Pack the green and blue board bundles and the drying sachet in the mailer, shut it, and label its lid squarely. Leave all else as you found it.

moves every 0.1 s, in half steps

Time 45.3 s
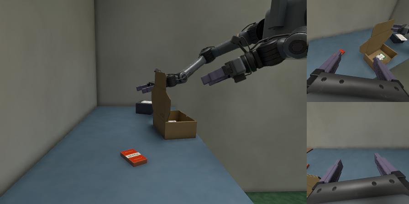C510 R477532543410525463462500592094e593475606 L543509425417545532541511591094e647453345

L418538471512462519500
L404556486512464516500e407576534
L399566495510466515500e396582548
L398564496510468515500
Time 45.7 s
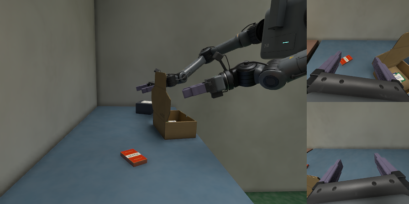C510 R477532543410525463462500592094e593476606 L522521422406532512514505599094e630468352

L407560497509468512500
L419552500507472511500
L442540501504480509500
L462528501503486506500
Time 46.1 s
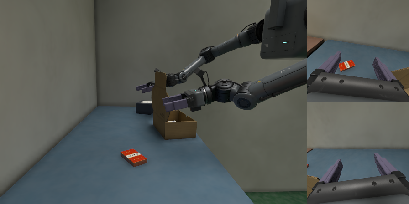C510 R477532544410525463462500592094e593476606 L507531422403525496496501600094e616482365

L480514502
L492504502
hold
hold
hold
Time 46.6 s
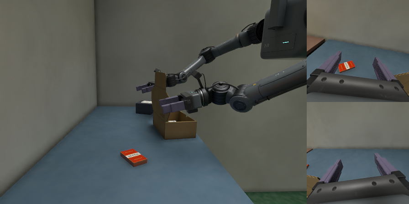C510 R477532543410525463462500592094e593476606 L505532422403524494494500600094e614485368

hold
R501500487 L496502507
R502500473 L490502513
R502500473 L489500515
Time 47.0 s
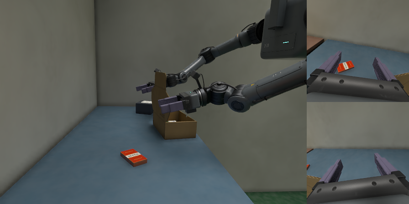C510 R477532540410525463462500592094e592476605 L504532424403524494494500600094e613485369

R500500479 L490498513
R501500487 L494500510
R501500491 L498500508
R507500495 L504500509
